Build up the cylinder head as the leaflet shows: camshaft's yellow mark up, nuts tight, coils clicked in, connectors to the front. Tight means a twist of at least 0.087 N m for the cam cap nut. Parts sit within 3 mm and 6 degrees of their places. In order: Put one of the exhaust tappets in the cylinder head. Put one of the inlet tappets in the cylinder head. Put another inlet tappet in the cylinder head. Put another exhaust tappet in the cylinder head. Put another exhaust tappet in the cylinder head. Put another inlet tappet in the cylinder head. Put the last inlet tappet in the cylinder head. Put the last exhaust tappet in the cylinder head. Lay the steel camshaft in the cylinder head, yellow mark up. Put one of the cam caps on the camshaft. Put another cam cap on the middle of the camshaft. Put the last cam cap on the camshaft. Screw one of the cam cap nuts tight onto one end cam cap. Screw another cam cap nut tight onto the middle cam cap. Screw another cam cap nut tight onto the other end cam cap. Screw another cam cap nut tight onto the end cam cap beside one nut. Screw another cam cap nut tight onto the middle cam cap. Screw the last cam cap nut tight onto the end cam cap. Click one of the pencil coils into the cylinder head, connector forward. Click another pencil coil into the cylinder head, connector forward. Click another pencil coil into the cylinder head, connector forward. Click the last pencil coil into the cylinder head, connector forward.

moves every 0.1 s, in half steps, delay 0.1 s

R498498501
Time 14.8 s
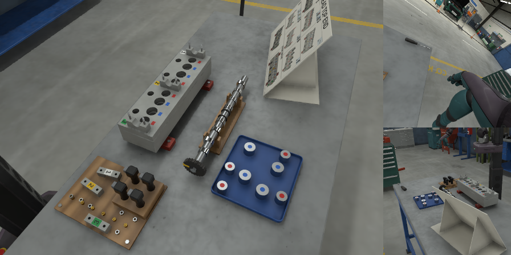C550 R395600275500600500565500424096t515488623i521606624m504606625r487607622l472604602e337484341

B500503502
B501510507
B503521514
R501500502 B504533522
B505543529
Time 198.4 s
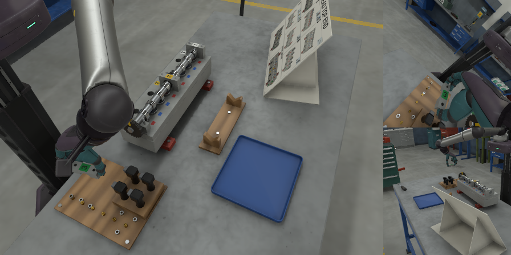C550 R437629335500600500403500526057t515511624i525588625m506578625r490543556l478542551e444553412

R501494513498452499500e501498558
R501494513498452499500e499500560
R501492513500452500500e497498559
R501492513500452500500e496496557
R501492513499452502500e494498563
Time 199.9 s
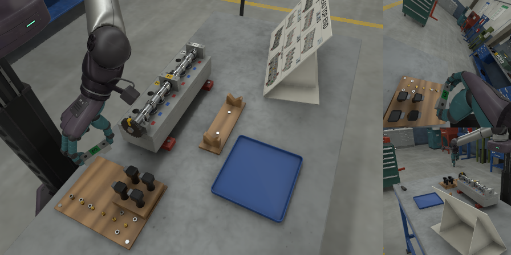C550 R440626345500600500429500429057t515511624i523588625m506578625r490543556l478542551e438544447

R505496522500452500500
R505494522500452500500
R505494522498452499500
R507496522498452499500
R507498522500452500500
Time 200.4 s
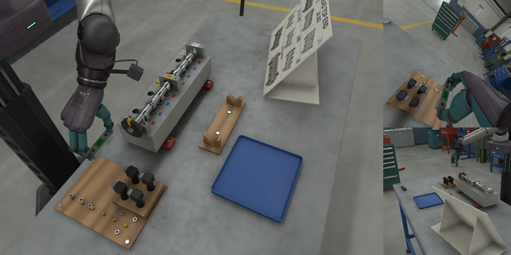C550 R442625350500600500462500407057t515511624i523588625m506578625r490543556l478542551e433536454

R508498525500452500500
R508498525500452500500
R509498527500452500500
R509498529500452500500
R508498531501452498500
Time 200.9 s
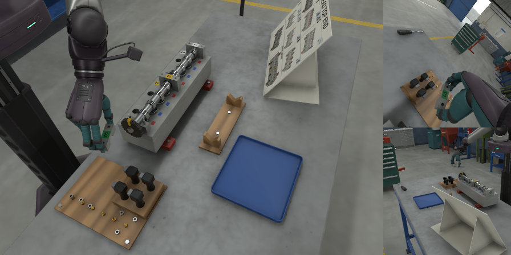C550 R445625355499600500493500400057t515511624i523588625m506578625r490543556l478542551e428522453

R510500532501452498500i498482499m501501501
R510500532501452498500
R512500532500452500500
R512500534500452500500
R512500534500452500500
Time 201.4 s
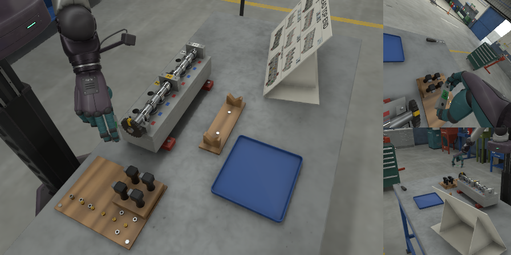C550 R447626362499600500529500404057t515511624i524588625m506578625r490543556l478542551e422503438

R512498534501452498500
R514498533501452498500
R514498533501452498500
R514500533501452498500
R512500532502452499500
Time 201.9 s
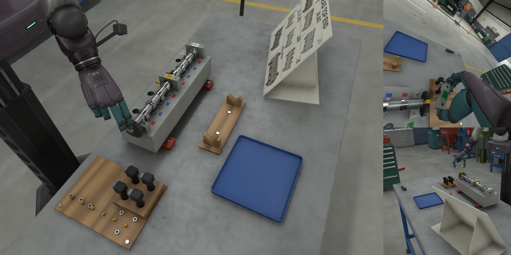C550 R451626370499600499561500420057t515511624i524588625m506578625r490543556l478542551e416493420

R512498532502452499500
R509500527502452501500
R508502525500452500500
R509510527500456500500
R510518532501464498500
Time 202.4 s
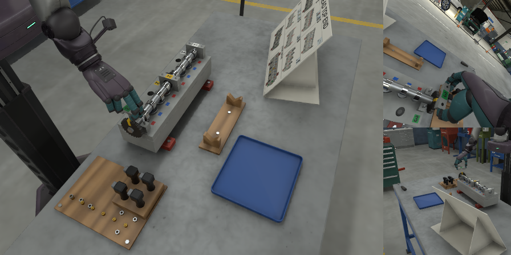C550 R454627376499600499584500446057t515511624i524588625m506578625r490543556l478542551e412491406

R512532534502476499500
R511540530
R507532520
R501518511500500500500
hold
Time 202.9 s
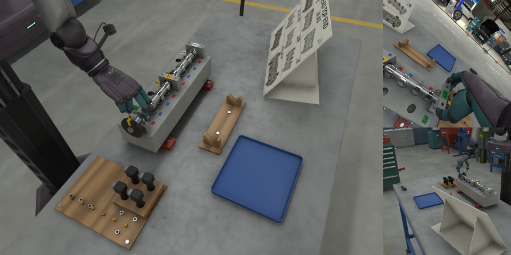C550 R456633381500600500590500456057t515511624i524588625m506578625r490543556l478542551e417496404

hold
hold
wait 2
R495498497499504498500
R493500494499508498500
R491500494499510498500
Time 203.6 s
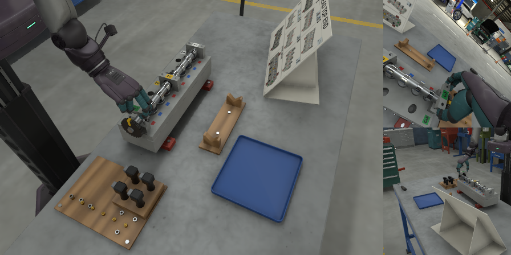C550 R456633381500600499589499454057t515511624i524588625m506578625r490543556l478542551e418496405

R493500494498508499500
R495500497498506499500
hold
hold
hold
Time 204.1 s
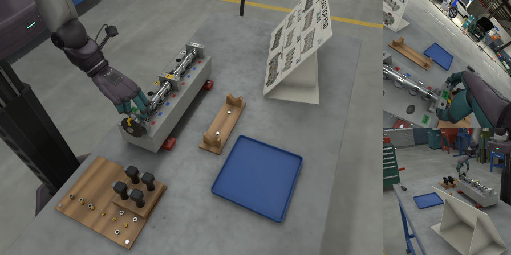C550 R455634380501600498587498450057t515511624i524588625m506578625r490543556l478542551e419496407

hold
R496500501501498498500
hold
R494504500
R496506499
R496510499
